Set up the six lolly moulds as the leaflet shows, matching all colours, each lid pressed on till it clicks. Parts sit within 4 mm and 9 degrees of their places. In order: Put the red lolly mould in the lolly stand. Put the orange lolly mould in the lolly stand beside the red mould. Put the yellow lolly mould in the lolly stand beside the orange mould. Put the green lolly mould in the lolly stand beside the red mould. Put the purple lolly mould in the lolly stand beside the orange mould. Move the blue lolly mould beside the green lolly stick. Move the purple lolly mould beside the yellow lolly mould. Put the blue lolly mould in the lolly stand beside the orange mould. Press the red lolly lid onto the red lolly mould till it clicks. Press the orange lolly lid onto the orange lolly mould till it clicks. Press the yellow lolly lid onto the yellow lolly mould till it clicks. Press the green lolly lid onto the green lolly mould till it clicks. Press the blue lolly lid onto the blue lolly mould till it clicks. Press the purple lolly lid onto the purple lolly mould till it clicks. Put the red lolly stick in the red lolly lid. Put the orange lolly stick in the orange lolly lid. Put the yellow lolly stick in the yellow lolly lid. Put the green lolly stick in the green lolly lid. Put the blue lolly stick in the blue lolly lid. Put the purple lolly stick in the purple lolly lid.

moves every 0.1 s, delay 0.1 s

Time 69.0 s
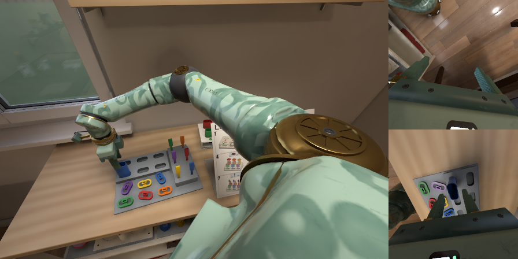C543 R424625340499600499471500596042e493547345 L378656183500600501441500419110e412568127 E446543

R500513500
R500519500
R500521500
R500516500500500500500
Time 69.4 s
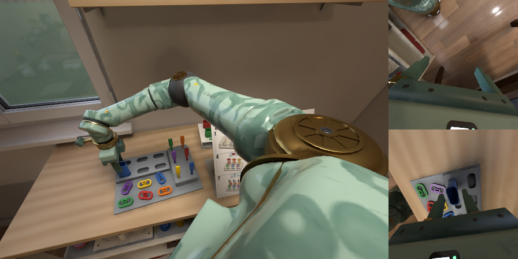C543 R424631340499600499471500596042e492550344 L378656183500600501441500419110e412568127 E446543

R500510499
hold
hold
hold
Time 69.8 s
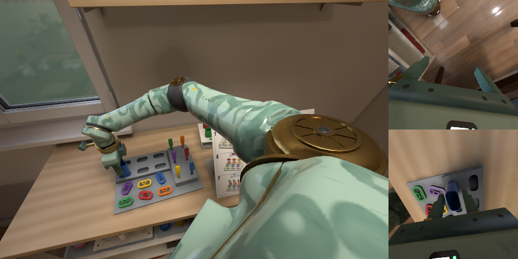C543 R424635339499600499471500596042e491553343 L378656183500600501441500419110e412568127 E446543

R500500500500500500460
R500500500500500500460
R501500500500500500473
hold
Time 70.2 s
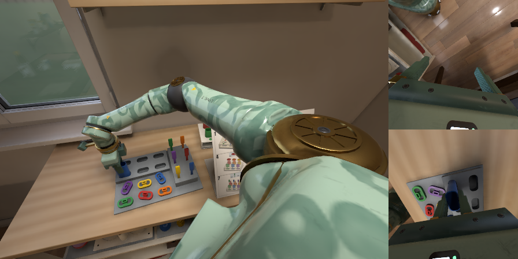C543 R423635340499600499471500596024e491553343 L378656183500600501441500419110e412568127 E446543

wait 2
R500496500
R500491500
R501484500
R503478501
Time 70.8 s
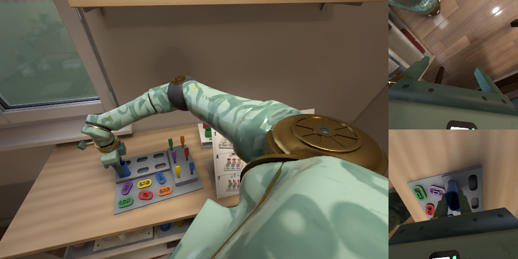C543 R423634340499600499471500596024e491552344 L378656183500600501441500419110e412568127 E446543

R511469504
R522464509
R534466514
R543471518
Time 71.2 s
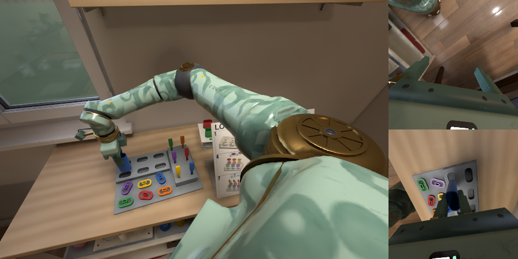C543 R428621342498600500471500596024e498544348 L378656183500600501441500419110e412568127 E446543

R548477520499501499500
R549480520499502499500
R550482520500502499500
R551484521500502499500
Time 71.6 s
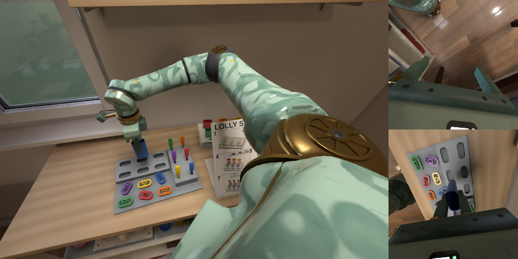C543 R448611350498600499472500596024e518537355 L378656183500600501441500419110e412568127 E446543

R552485521500503499500
R552486521500503499500
R552488522500503499500
R552490522500503499500
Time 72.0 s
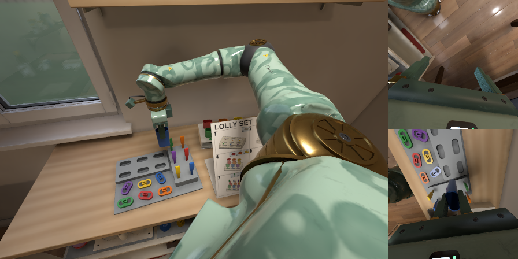C543 R469604358498600500476500597024e541535356 L378656183500600501441500419110e412568127 E446543

R552490522500503499500
R552491521500502499500
R553493521500503499500
R553494522500503499500
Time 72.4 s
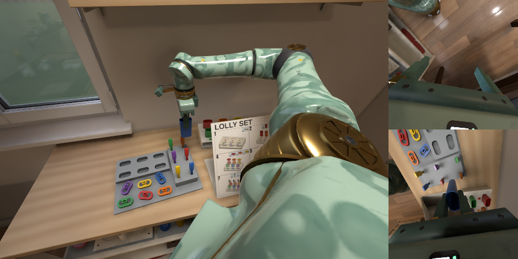C543 R492600367498600500480500598024e562537350 L378656183500600501441500419110e412568127 E446543

R553496522500503499500
R552497522500503499500
R552500522500503499500
R553502522500502500500e523513480
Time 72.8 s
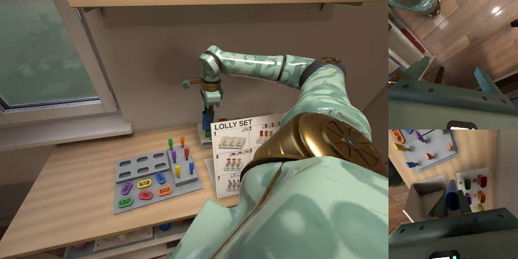C543 R514598377498600500484500599024e578542342 L378656183500600501441500419110e412568127 E446543

R553505522500502500500
R553508522500502499500
R551514521500502499500
R549520520e509506490
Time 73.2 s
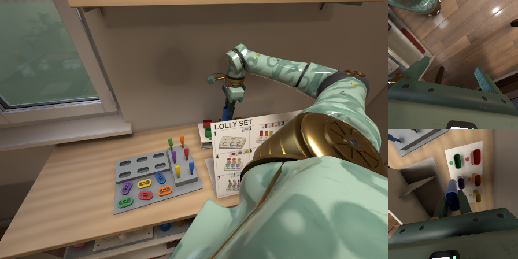C543 R536600386498600500487500599024e587546334 L378655183500600501441500419110e412568127 E446543

R543528518501501499500e507508491
R534534515e503507495
R522532509e500506499
R512527505
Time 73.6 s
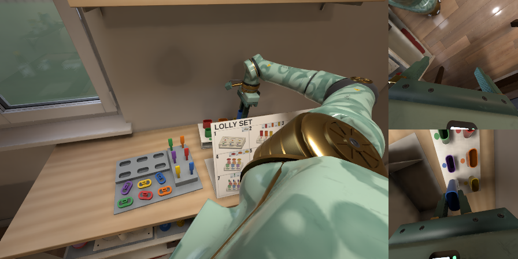C543 R554611393499600500489500599024e589548330 L378655183500600501441500419110e412568127 E446543

R505518502
R502510501
R501504500
hold
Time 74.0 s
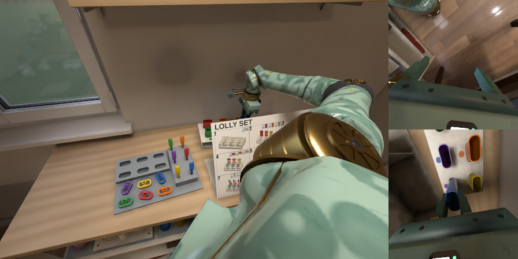C543 R558620394499600500489500599024e589549331 L378655183500600501441500419110e412568127 E446543

hold
hold
hold
R501504500
R501507499
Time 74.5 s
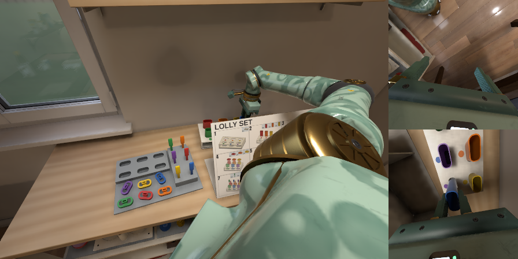C543 R558620394499600500489499599024e589549331 L378655183500600501441500419110e412568127 E446543

R500510499
R500512500
R500517500
R500521500
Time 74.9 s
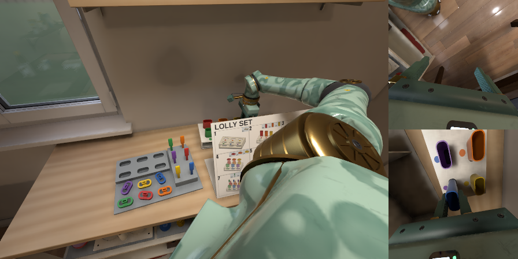C543 R558626394499600500489500599024e588550332 L378655183500600501441500419110e412568127 E446543

R500520500500500500500e493495508
R500516500e492492510
R500511500e494494507
R500507500e497497503
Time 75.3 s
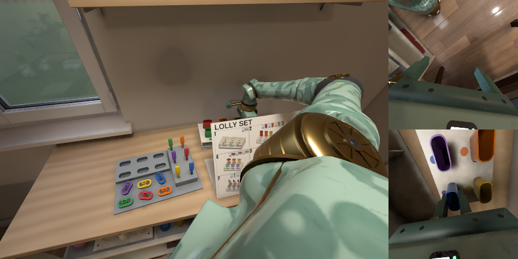C543 R558634394500600500489500599024e585548335 L378656183500600501441500419110e412568127 E446543

R500503499
hold
hold
hold
R500496500
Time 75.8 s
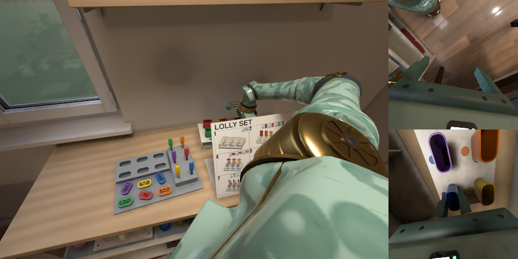C543 R558635394499600500489500599024e584547336 L378656183500600501441500419110e412568127 E446543

R500491500
R500485500e504496497
R500479499e505495497
R500475499
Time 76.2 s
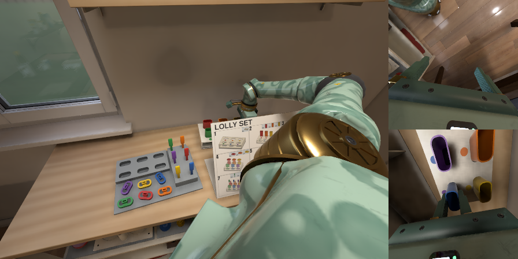C543 R558632394499600500489500599024e586547335 L378656183500600501441500419110e412568127 E446543

R500472499
R495465499
R488459497
R475460492
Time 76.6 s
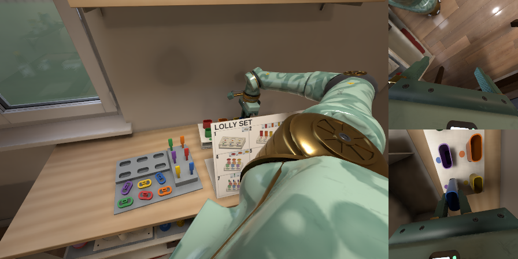C543 R557619394499600501489499599024e589545332 L378656183500600501441500419110e412568127 E446543

R464465489
R456471487499499500500e490498510
R452475486499498500500e486499513
R451478486499497500500e483497516
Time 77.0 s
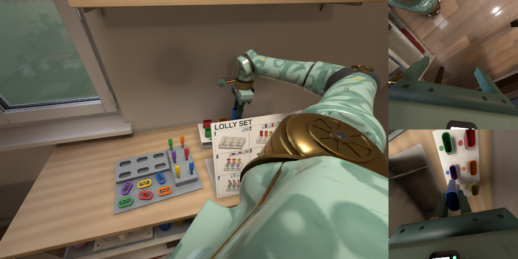C543 R543603390499600500488500599024e587542333 L378655183500600501441500419110e412568127 E446543

R451481486500497500500e480496517
R450484485500498500500
R449486485500497501500
R449488485499497501500
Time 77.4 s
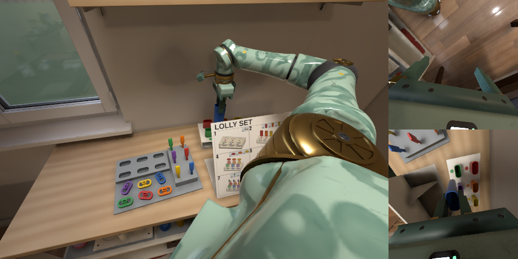C543 R522595384500600500484500599024e579541341 L378655183500600501441500419110e412568127 E446543

R450490484499497500500
R449492484500497500500
R448494485500497501500
R449497485500497501500e461492515
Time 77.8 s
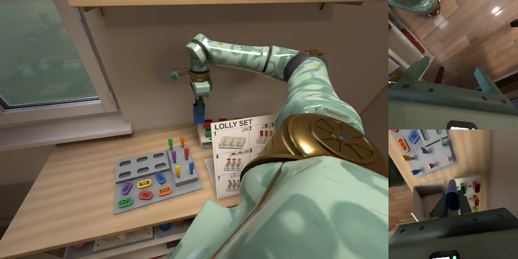C543 R499591378500600499480501598024e565538349 L378655183500600501441500419110e412568127 E446543

R449501485500497501500
R449505485500497501500
R450512485500497501500
R454521486500497501500
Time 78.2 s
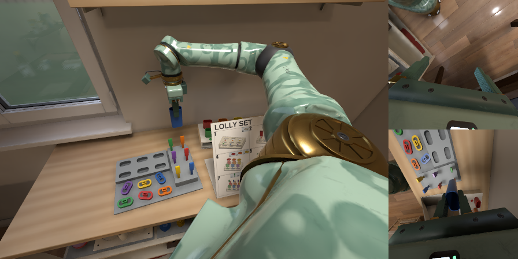C543 R477591371500600499476501597024e547536355 L378656183500600501441500419110e412568127 E446543

R459529488501497501500
R468538491501498501500
R477546494500498501500
R487549497
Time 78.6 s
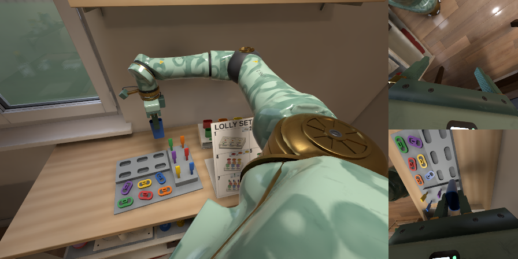C543 R459604366500600499472501596024e530540356 L378656183500600501441500419110e412568127 E446543

R494548499
R499538500
R501527501
R501517501
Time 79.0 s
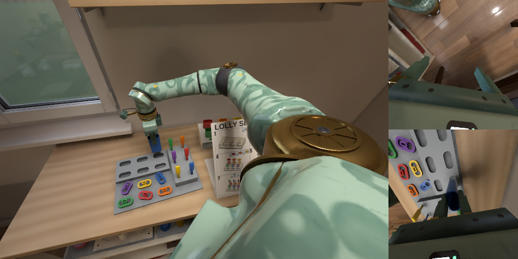C543 R455623365499600499471501596024e524549355 L378656183500600501441500419110e412568127 E446543

R501510500
R501504500
hold
hold
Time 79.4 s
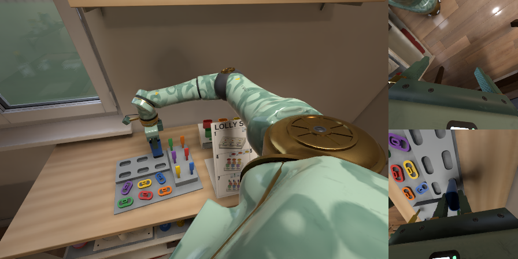C543 R455628365499600499471501596024e523552355 L378656183500600501441500419110e412568127 E446543

hold
hold
R501504500
R502508500501500500500
R501511499
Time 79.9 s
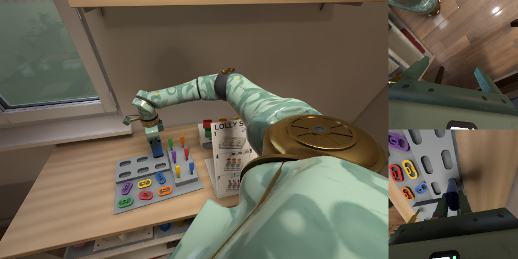C543 R455630365499600499471501596024e523552355 L378656183500600501441500419110e412568127 E446543

R500513499
R500512500
R500508500
hold
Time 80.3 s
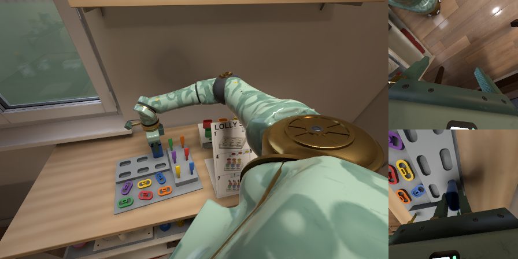C543 R455635365499600500471500596024e523555354 L378656183500600501441500419110e412568127 E446543

R501501500
hold
hold
R500500500500500500518
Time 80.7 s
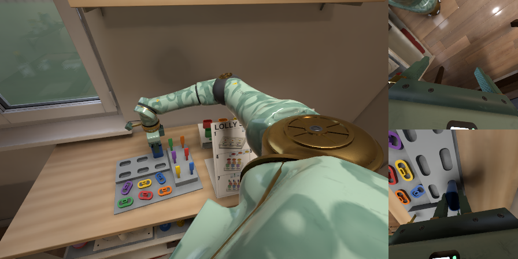C543 R455635365499600500471500596024e523555354 L378656183500600501441500419110e412568127 E446543

hold
hold
hold
R500498500
R501495500
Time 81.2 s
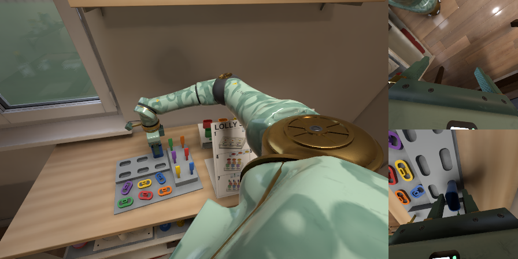C543 R455635365499600500471500596042e522555354 L378656183500600501441500419110e412568127 E446543

R501489500
R501480499
R503472500
R517469506
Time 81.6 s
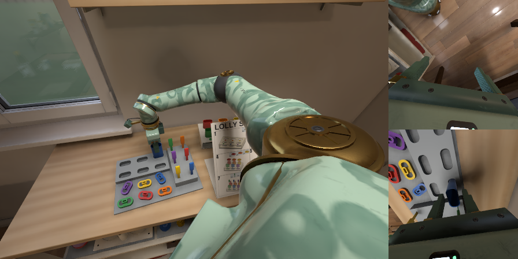C543 R455631365499600500471500596042e524553355 L378656183500600501441500419110e412568127 E446543

R532472511
R544479515500502500500
R551488517500503500500
R554494518499504500500
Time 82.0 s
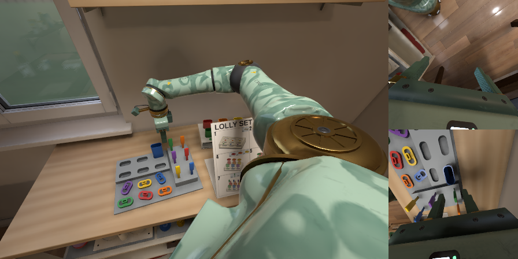C543 R467619369498600500472499596042e537547356 L378656183500600501441500419110e412568127 E446543

R553497517499504499500
R554499518500505499500
R554501518500505500500
R553502517499505500500
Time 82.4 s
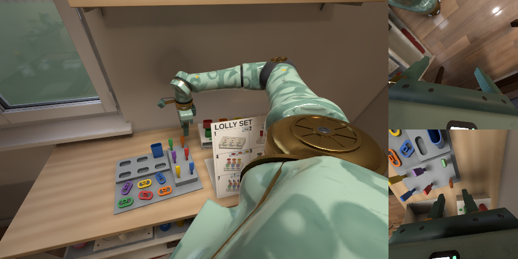C543 R490617377498600500478499598042e557544352 L378656183500600501441500419110e412568127 E446543

R553503517499505499500
R554504518500504499500
R552505518500504500500
R551507517500503500500
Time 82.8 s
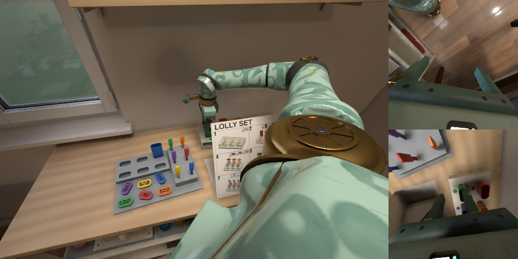C543 R513619384499600500485500599042e571542346 L378656183500600501441500419110e412568127 E446543

R548509516500503500500
R538509513
R527509509
R515508505
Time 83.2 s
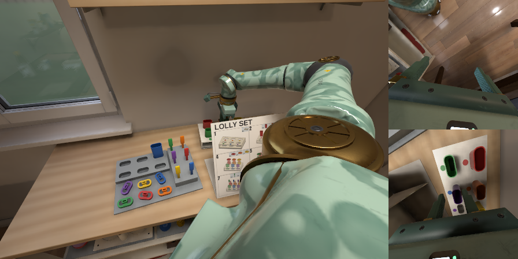C543 R533622391498600500489500599042e579540341 L378656183500600501441500419110e412568127 E446543

R507506502
R502504500
hold
R500500500
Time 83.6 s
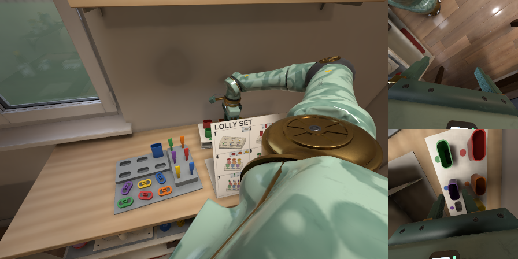C543 R538625392498600500489500599042e579540341 L378656183500600501441500419110e412568127 E446543

hold
R500499500
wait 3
R500506501
R500513501
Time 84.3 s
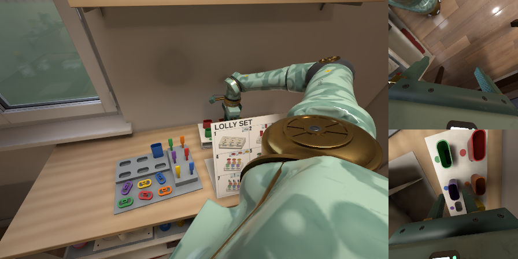C543 R538625392498600500489500599042e579540341 L378656183500600501441500419110e412568127 E446543

R500518501
R500520500
R500515500
R500509500
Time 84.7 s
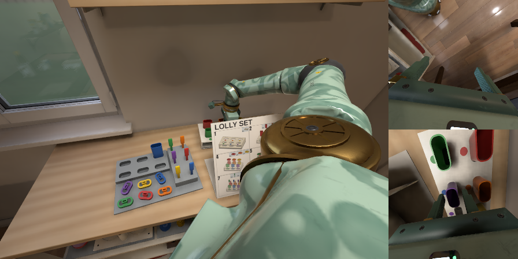C543 R538633392499600500489500599042e576542343 L378656183500600501441500419110e412568127 E446543

R501504500
hold
hold
R500500500500500500460
R500500500500500500460
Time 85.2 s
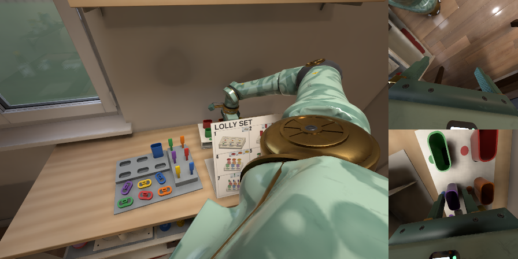C543 R538635393498600500489500599042e575542343 L378656183500600501441500419110e412568127 E446543

R500500500500500500464
hold
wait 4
R500492499
R500482500
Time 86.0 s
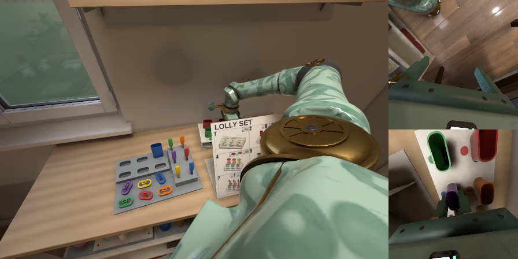C543 R538635393499600500489500599024e575542343 L378656183500600501441500419110e412568127 E446543

R501472500
R503465500e513497491 Le500500500
R514465501
R526470503
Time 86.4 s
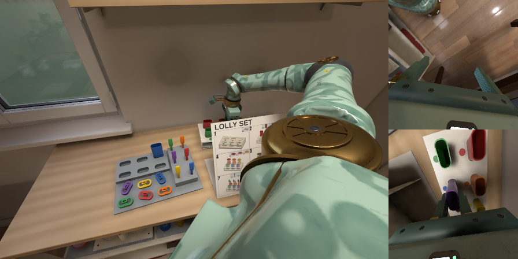C543 R538624393498600500489500599024e580540340 L378656183500600501441500419110e412568127 E446543

R537482504
R542494505500500500500
R534505504
R521511502
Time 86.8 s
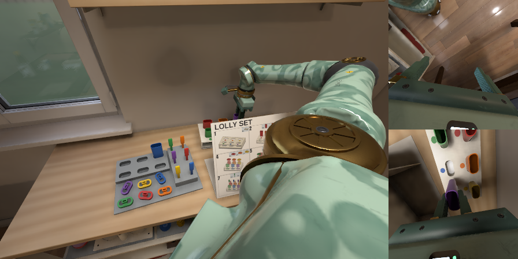C543 R552616394498600500489500599024e587538334 L378656183500600501441500419110e412568127 E446543

R510510501
R504507501
R501504500
hold
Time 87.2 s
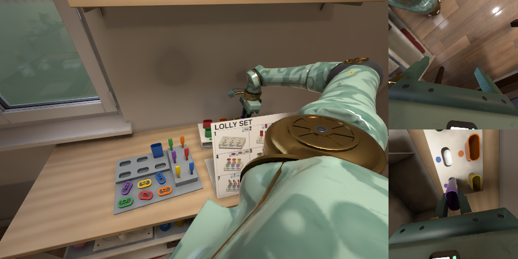C543 R558620395498600500489500599024e587538334 L378656183500600501441500419110e412568127 E446543

hold
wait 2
R500503500
R500507499501500499500
R500510499
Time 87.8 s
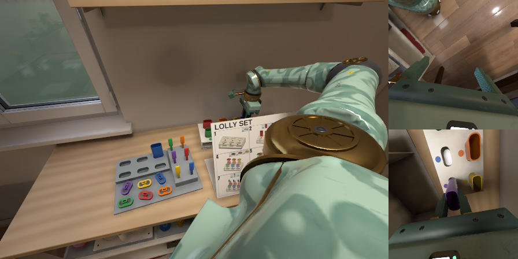C543 R558621395498600500489500599024e587539334 L378656183500600501441500419110e412568127 E446543

R500512499
R500517500
R500521500
R500520500
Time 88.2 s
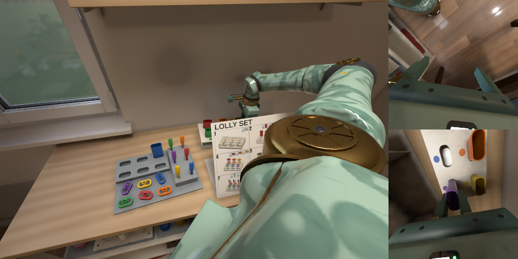C543 R558627395499600501489499599024e585539336 L378656183500600501441500419110e412568127 E446543

R500516500
R500511500
R500507500
hold
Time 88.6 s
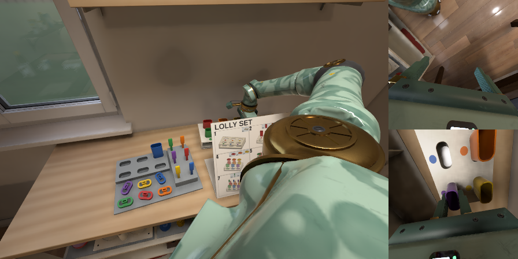C543 R558634395499600501489499599024e582541338 L378656183500600501441500419110e412568127 E446543

hold
hold
R501500499500500500518
hold
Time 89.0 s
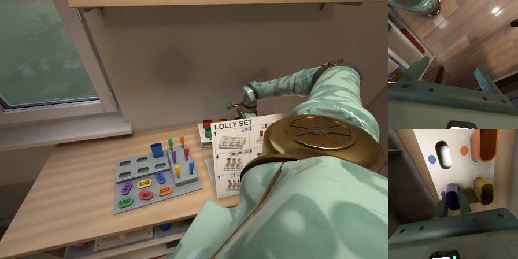C543 R558635395499600501489499599025e582541338 L378656183500600501441500419110e412568127 E446543

R500500500
hold
R500497500
R500493500
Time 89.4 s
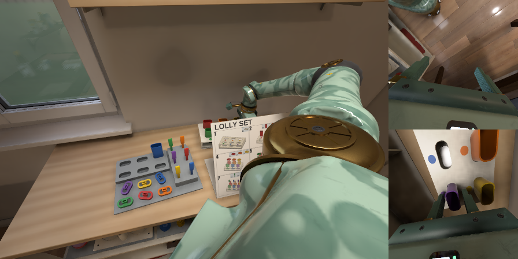C543 R558635395499600501489499599042e582541338 L378656183500600501441500419110e412568127 E446543

R500485500
R500475499e511499492
R492470496
R477471493
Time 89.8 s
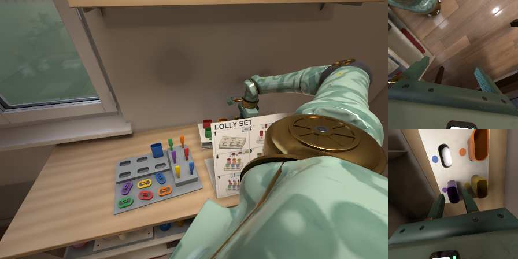C543 R558627394499600501489499599042e585540336 L378656183500600501441500419110e412568127 E446543

R463476489500499500500
R453483486
R448489485499498500500
R447492485499497500500
